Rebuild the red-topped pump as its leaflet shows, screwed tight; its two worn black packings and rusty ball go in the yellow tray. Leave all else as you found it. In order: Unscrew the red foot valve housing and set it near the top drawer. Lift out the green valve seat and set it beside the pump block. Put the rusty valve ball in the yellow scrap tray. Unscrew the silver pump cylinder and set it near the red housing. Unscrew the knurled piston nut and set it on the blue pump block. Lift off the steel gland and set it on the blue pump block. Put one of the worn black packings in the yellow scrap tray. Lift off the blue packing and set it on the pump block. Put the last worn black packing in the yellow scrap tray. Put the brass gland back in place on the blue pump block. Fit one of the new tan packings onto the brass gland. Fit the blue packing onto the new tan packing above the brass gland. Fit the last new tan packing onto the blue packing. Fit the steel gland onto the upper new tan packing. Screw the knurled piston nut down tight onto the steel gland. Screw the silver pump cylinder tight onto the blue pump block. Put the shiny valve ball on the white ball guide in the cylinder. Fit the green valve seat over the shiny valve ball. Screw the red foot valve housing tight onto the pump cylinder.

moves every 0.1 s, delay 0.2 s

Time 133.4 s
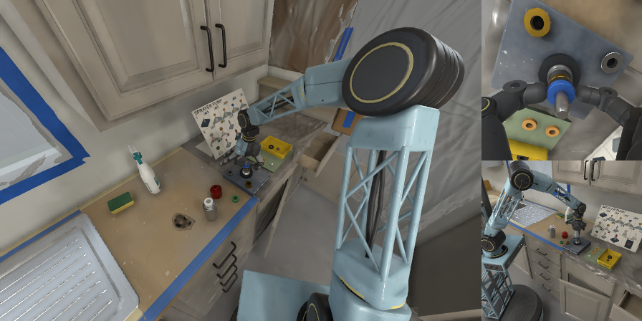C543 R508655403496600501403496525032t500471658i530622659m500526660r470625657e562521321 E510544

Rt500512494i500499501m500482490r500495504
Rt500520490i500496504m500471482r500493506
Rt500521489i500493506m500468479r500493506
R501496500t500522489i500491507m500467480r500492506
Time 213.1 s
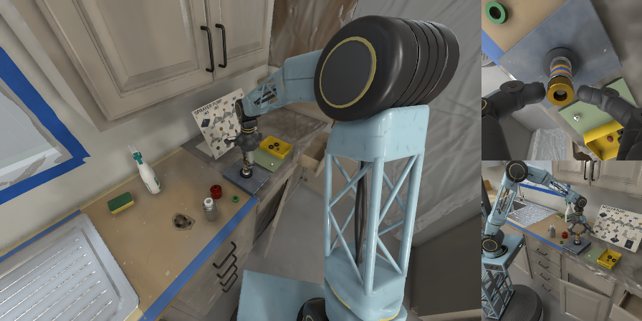C543 R509645404501600501461500592038t500468658i530624657m500529660r470625657e547516312 E510544

R500499499500452500500
R500499500500452500500
R501500500499452500500
R500500500500451500500
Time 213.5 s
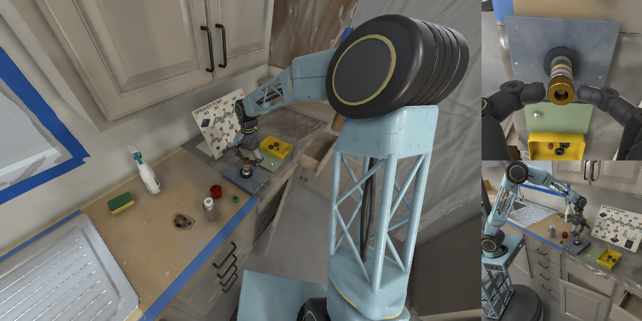C543 R509645403500600501412500548038t500468658i530624657m500529660r470625657e552517314 E510544

R500500499500450500500
R500500499500450500500
R501500499500450500500
R500500500500451500500
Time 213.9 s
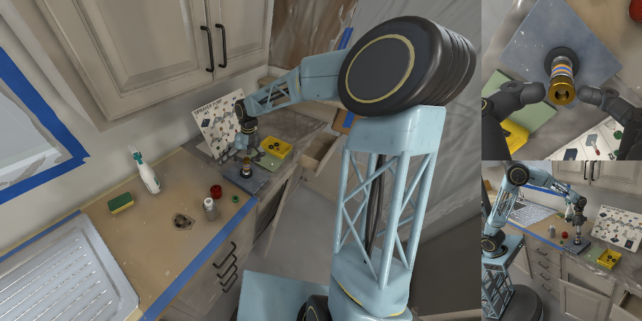C543 R509645403501600501402501481038t500468658i530624657m500529660r470625657e558518316 E510544

R500499500500451500500
R500500500500450500500
R501500500500450500500
R501500499500451500500
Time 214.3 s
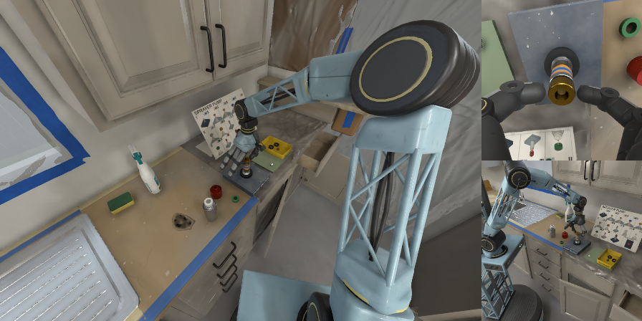C543 R509645403500600501437501422038t500468658i530624657m500529660r470625657e565520319 E510544

R501500500500451500500
R501500500500450500500
R501499500500450500500
R500500500500452500500t500503500m500498500
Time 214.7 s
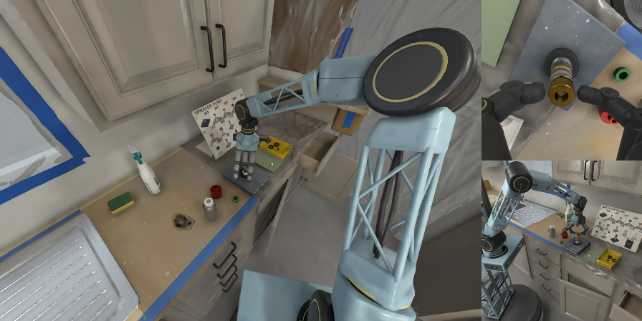C544 R509645403500600501501501400038t500468658i530624657m500529660r470625657e572523322 E510544

R500500500500458500500t500506500m500495500e523514512
R501500500500467500500t500505500e528518514
R501500500500482500500t500504500m500495500
R501500500500494500500t500498500m500495500
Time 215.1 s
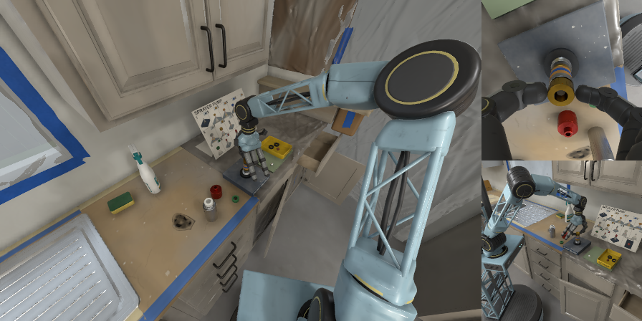C544 R509645403500600500557500418030t500472658i530624657m500525660r470625657e582528327 E510544

R499500499t500499500m500499500
Rt500502498i500498502m500495497r500499501
Rt500507497i500493506m500491495r500495504
R500500500500508500500t500509496i500493506m500488494r500491508
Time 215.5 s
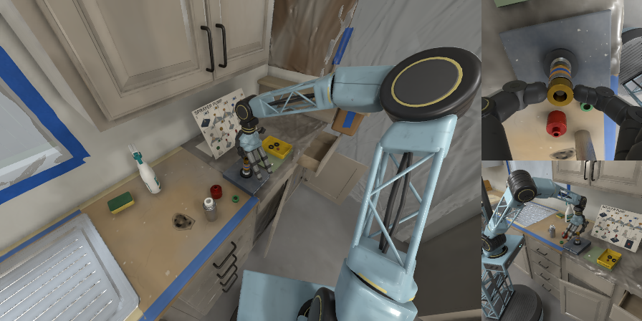C543 R509645403500600500561500421029t500471658i530624657m500523660r470624657e584530328 E510544

R500499500500520500500i500492506
R499499500500533500500t500508497i500492506m500487495r500492506
R499499500500544500500t500508497i500492506r500492506
R499499500500550500500i500492505r500492505
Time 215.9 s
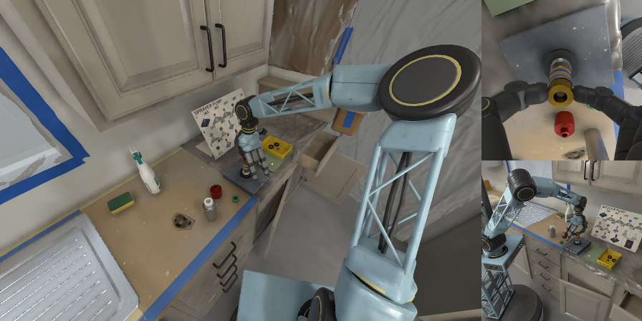C543 R509645403500600500541500409026t500473657i530615665m500523659r470615665e580527326 E510544

R499500500500551500500i500492505r500493505
R499500500500550500500i500492505m500486494r500495503
R499500501500550500500i500492505r500495503
R499500501500550500500i500492504r500499501
